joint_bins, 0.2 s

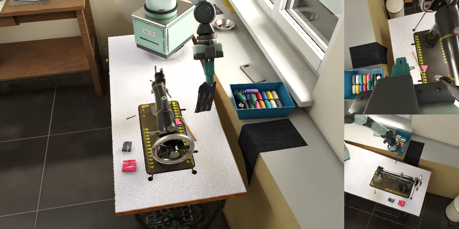R joints 51 33 23 108 -69 19 73, 469 -369 261, 38 -38 -84, -71 -70 0, 2. Camera 858 -1131 947, -41 57 -71, 82 58 -1

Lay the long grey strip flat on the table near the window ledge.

105 147 99 121 100 113 162 9
